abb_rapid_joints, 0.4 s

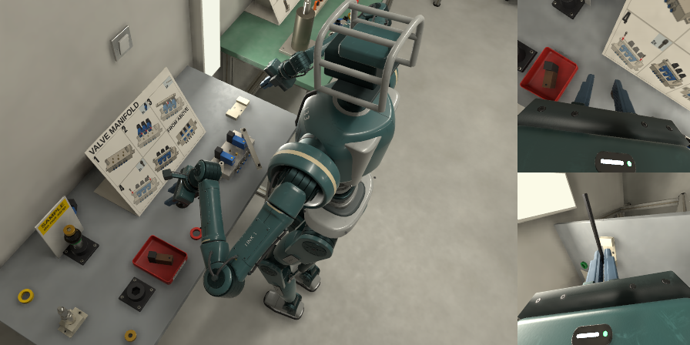R joints 65 77 -96 131 -151 54 -18, 411 -287 121, 57 5 -82, -82 -5 -58, 5. L joints 13 61 -29 134 -153 90 71, 409 315 162, 53 22 -82, 37 -93 -1, 35. Torso joints 482. Base. Camera -111 846 1419, 22 -50 -84, -87 -50 7
T_ROB_R: MoveAbsJ [64.5,76.9,-96.2,130.7,-150.7,54.1,-18.4], vmax, fine, tool0;
T_ROB_R: g_MoveTo 4.5;
T_ROB_L: MoveAbsJ [13.4,61.0,-28.9,134.4,-153.0,89.9,70.8], vmax, fine, tool0;
T_ROB_L: g_MoveTo 34.5;
Set_torso [482.3];
Set_base [0.0,0.0,0.0];

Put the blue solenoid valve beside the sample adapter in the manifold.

T_ROB_R: MoveAbsJ [64.5,76.8,-96.2,130.8,-150.9,54.3,-18.2], vmax, fine, tool0;
T_ROB_R: g_MoveTo 0.0;
T_ROB_L: MoveAbsJ [13.2,61.1,-28.8,134.5,-152.9,89.7,70.8], vmax, fine, tool0;
Set_base [0.5,55.5,-4.3];
